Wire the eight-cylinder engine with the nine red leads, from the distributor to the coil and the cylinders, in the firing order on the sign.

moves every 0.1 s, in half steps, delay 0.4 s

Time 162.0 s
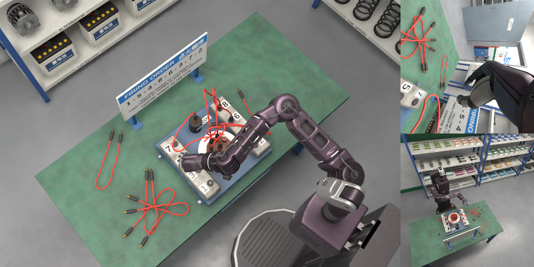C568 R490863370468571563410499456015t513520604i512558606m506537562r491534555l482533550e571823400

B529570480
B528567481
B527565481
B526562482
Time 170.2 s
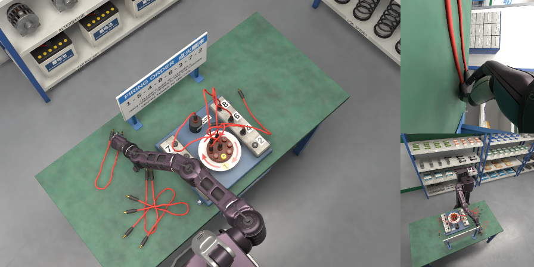C568 R422935418496568573402483511004t512527604i513550605m505537560r492533553l483533548e502877363

Rm500500498r500501498l500501499
R501494499t502508498i501492497l500501499
R501474499497502500500t503512496i502488496m500500498l500501499
R503446497496504501500t502513496m500501498r500501498l500501499
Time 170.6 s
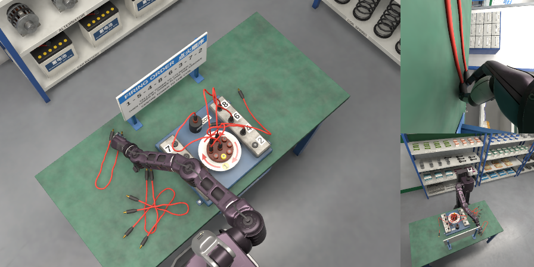C568 R422935418496568573402483510004t512527604i513551605m505537557r492533551l482533546e502877363

R514418491490510502500l500501498e536434552
R535402484483514500500e555418564
R562398471473520502500t501514496i502486495m500500499r499501499e575414567
R584400462466524503500t502517494i503484493e593422562
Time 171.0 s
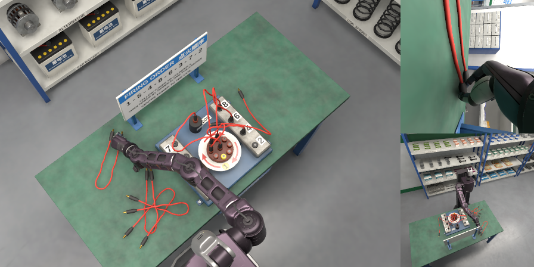C568 R422932418496569572402483511004t513527604i514550605m505537555r492534550l482534545e504874366

R595404456463528506500t502520493i503481492e598430551
R598406456462528508500t503522491i503478490r500501499e598436539
R597406455463530509500t504525489i502476488e592442528
R598406456463530512500t505527487i504474486e595448523
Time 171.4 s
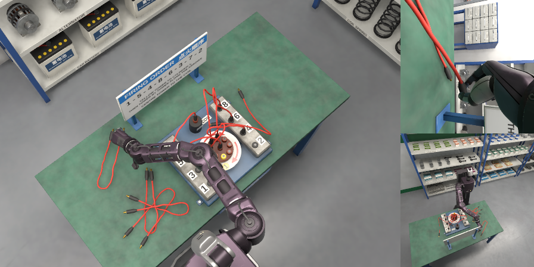C568 R430915414502577563404483523004t512527604i514550605m505538553r492535548l482535543e517859378

R601406459463532515500e599454513
R604408462464532518500e605454507
R606410466461534520500e606444497
R607414473459538525500e613438487
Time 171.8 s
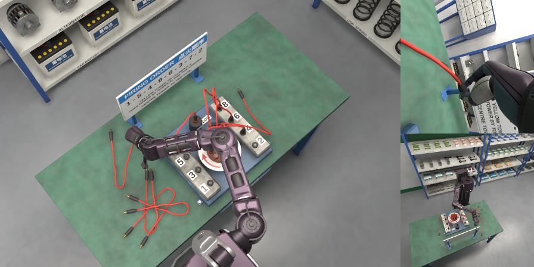C568 R448898406507590543411486544003t511528604i514550605m505538553r491536547l482535543e535848384

R604422481461540529500e617458480
R602432493462540533500e618482473
R593448507464540535500
R582464521467540537500
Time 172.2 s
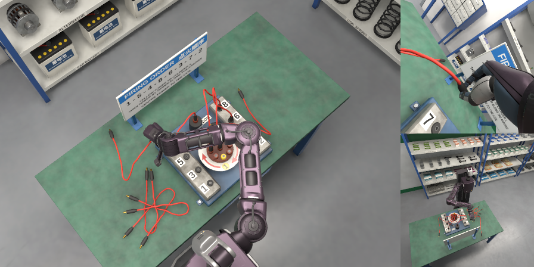C568 R468881399501598519424489564003t511529604i514550605m505538553r491536547l482535543e556838384

R573482531471542539500
R564502537474542541500t506519492i503480491
R553530535477542541500t505511497i501488496
R540556530481540543500
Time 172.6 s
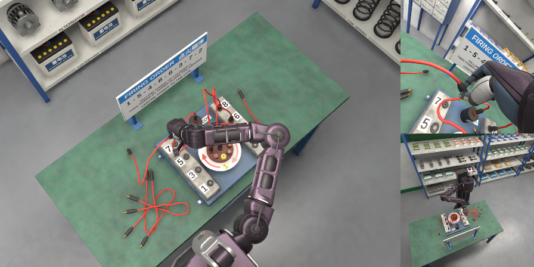C568 R486870398482598497445492583003t511529604i514550605m505538553r491536547l482535543e577838379

R520590519486536537500
R500616508492530531500t502513496i502488496
R477622500493522524500
R462612496495516520500t501514495i502487495
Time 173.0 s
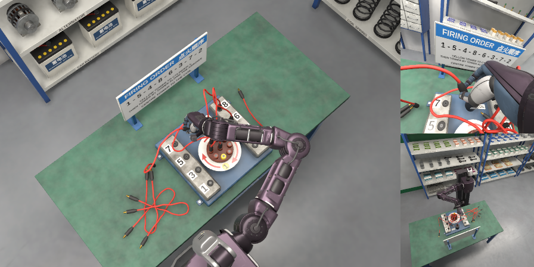C568 R497871404455588490472497596004t513527604i513550605m505538553r491536547l482535543e591844372

R449590495496512516500t500518494i503482493
R443572495500510511500t500516495i503484494
R442556497500508508500t500513496i503486495
R449542498500506506500
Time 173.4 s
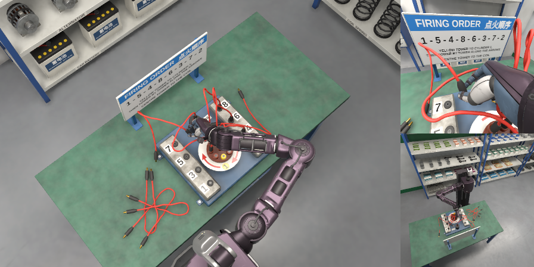C568 R496892407437577495490499600004t514528604i513550605m505538553r491536547l482535543e591850372

R469524498i502486495
hold
R497500497
hold
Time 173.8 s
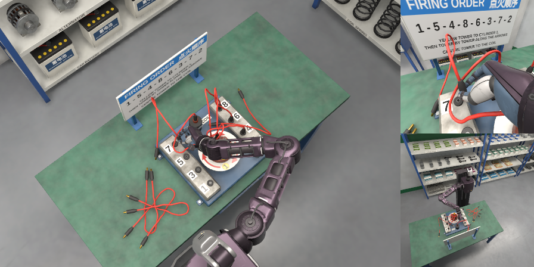C568 R486905406431572498496500600004t514528604i514551606m505538553r491536547l482535543e580857378

hold
hold
hold
hold
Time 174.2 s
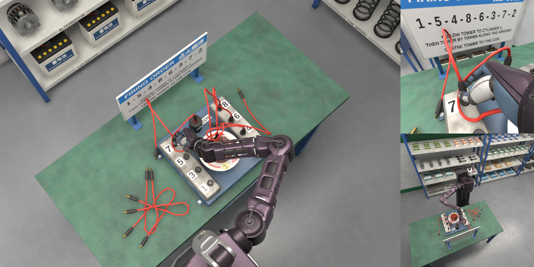C568 R483907406430572498497500600004t514528604i513551606m505538553r491536547l482535543e579858378

hold
hold
hold
hold
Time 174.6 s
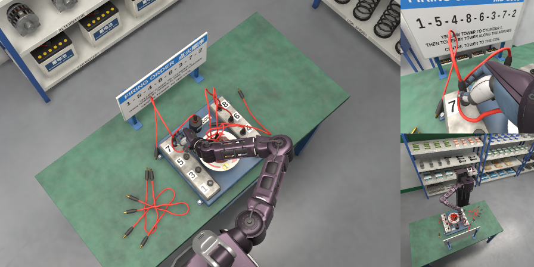C568 R483907406431572498497500600004t514528604i513551606m505538553r491536547l482535543e579858378

hold
hold
hold
hold
hold
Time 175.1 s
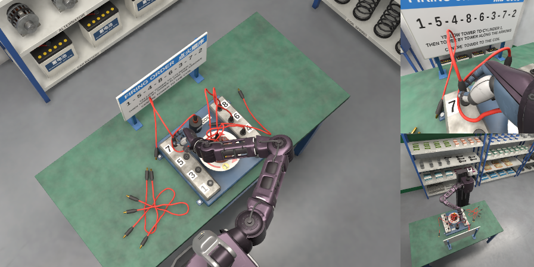C568 R483907406431572498497500600004t514528604i513551606m505538553r491536547l482535543e579858378

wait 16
R500504497504500507500
R501508499510500513500
R503512500513500515500
R503510500513500515500
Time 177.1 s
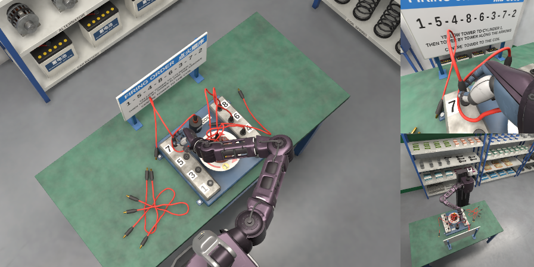C568 R483907406431572498497500600004t514528604i513551606m505538553r491536547l482535543e579858378

R499506499
Rt501516494i503483493
R497500497501500501500t500514495i502485494
Ri502485495
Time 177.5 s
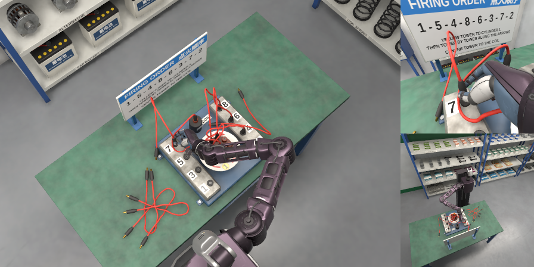C568 R484909407425566503498493600004t514528604i513551606m505538553r491536547l482535543e580861377

hold
hold
hold
hold
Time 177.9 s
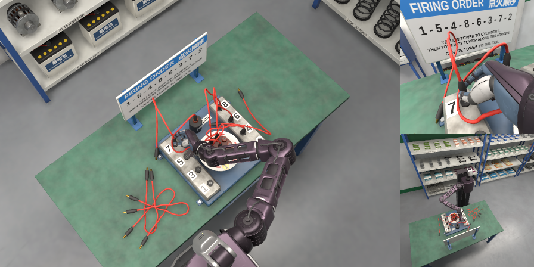C568 R483909406423564504498491600003t514528604i513551605m505538553r491536547l482535543e581862377

hold
hold
R496506499
R494514497e492502503
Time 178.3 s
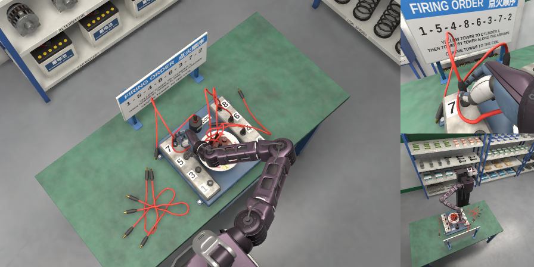C568 R484909406423564504498491600003t513528604i514551606m505538553r491536547l482535543e581862377

R494518497
R496518499t501515495i503483494
Rt501518494i503480492
R499508499t501521492i503478490
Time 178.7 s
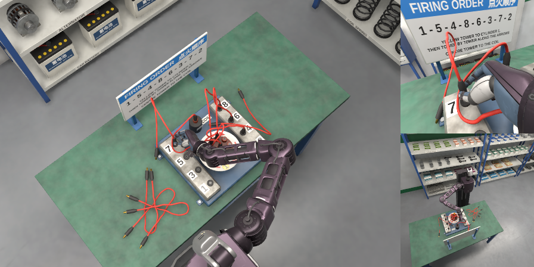C568 R483910406423564504498491600003t513528604i514551606m505538553r491536547l482535543e580862377

Rt501523490i502475488
Rt501526488i503472486
Rt502528486i506470484
hold
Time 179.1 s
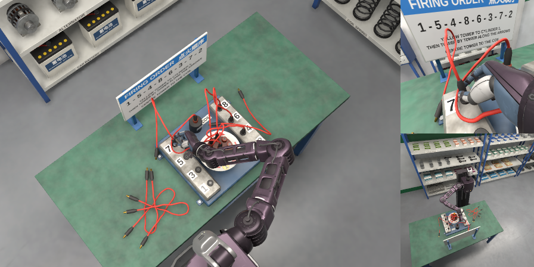C568 R483912406423564504498491600003t515529604i516551606m505538553r491536547l482535543e579863377

hold
hold
hold
hold
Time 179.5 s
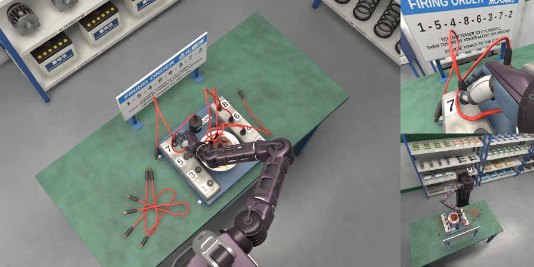C568 R483912407423564504498491600002t515529604i513551606m505538553r491536547l482535543e579863377

hold
hold
hold
hold
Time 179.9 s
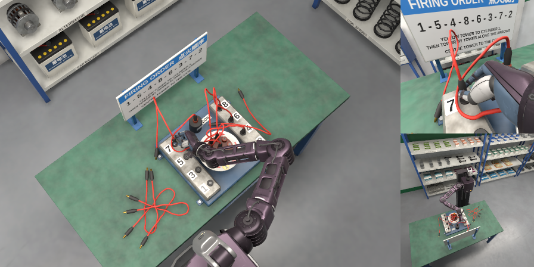C568 R483912407423564504498491600002t515530604i513551606m505538553r491536547l482535543e579863377

hold
hold
hold
hold
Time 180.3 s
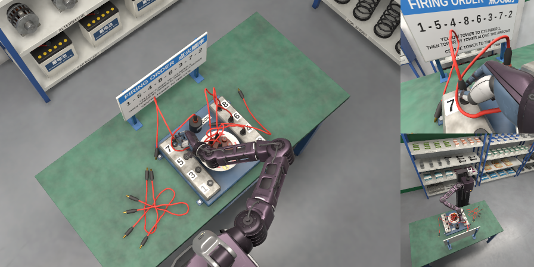C568 R483912407423564504498491600002t515530604i513551606m505538553r491536547l482535543e579863377

hold
R499504496497500492500
R499506496494502486500t501526488i506472486
R498514493494502486500
R498522493494500489500t501524489i505473487
R500526492
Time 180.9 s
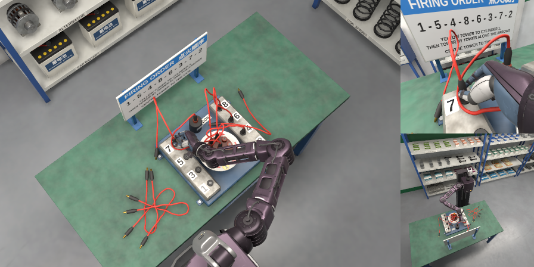C568 R483912407424565504498491600002t515530604i513551606m505538553r491536547l482535543e579862377

R500530492t501523490i505474488
R498530493
hold
hold
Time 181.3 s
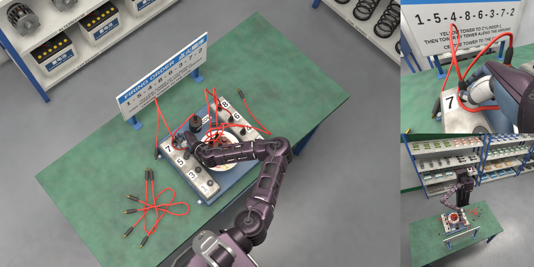C568 R483914406428570503498494600002t515530604i514551606m505538553r491536547l482535543e578862378

hold
hold
hold
R499512496
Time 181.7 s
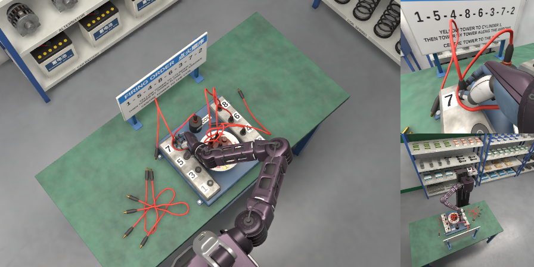C568 R483915406428569503498493600002t515530604i514551606m505538553r491536547l482535543e577862378

R500504497
R499496499
R500492497
R500492497
